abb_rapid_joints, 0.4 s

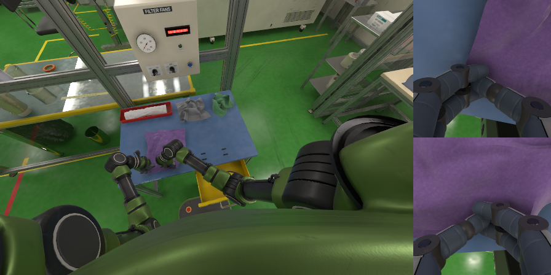R joints -44 8 86 31 -67 128, 393 148 815, 0 0 -100, 1 -100 0, 0, tips 0 -1 142, 12 -1 145, -12 2 145. L joints 21 -9 104 40 -101 85, 398 270 816, 1 0 -100, 17 -99 0, 0, tips 0 -2 141, 12 -2 144, -12 -1 145. Torso joints 677. Base. Camera 94 -14 1664, 45 -11 -88, -23 -97 0
T_ROB_R: MoveAbsJ [-43.6,7.6,86.4,30.5,-67.2,127.9], vmax, fine, tool0;
T_ROB_R: g_MoveTo 0.0;
T_ROB_R: Set_thumb [0.0,-1.1,142.2];
T_ROB_R: Set_index [11.5,-0.7,144.8];
T_ROB_R: Set_middle [-11.5,1.8,144.6];
T_ROB_L: MoveAbsJ [21.2,-8.6,104.4,40.1,-101.4,84.7], vmax, fine, tool0;
T_ROB_L: g_MoveTo 0.0;
T_ROB_L: Set_thumb [0.0,-2.3,140.8];
T_ROB_L: Set_index [11.5,-2.5,144.2];
T_ROB_L: Set_middle [-11.5,-0.6,145.0];
Set_torso [677.2];
Set_base [0.0,0.0,0.0];

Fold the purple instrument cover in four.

T_ROB_R: MoveAbsJ [-43.5,7.5,88.5,30.2,-69.2,128.9], vmax, fine, tool0;
T_ROB_R: Set_thumb [0.0,-5.6,140.7];
T_ROB_R: Set_index [11.5,5.4,143.3];
T_ROB_R: Set_middle [-11.5,7.8,143.1];
T_ROB_L: MoveAbsJ [21.3,-8.6,104.2,40.0,-101.4,84.5], vmax, fine, tool0;
T_ROB_L: Set_thumb [0.0,-18.2,130.9];
T_ROB_L: Set_index [11.5,11.4,137.1];
T_ROB_L: Set_middle [-11.5,16.0,135.5];
Set_base [-0.1,-0.1,0.0];
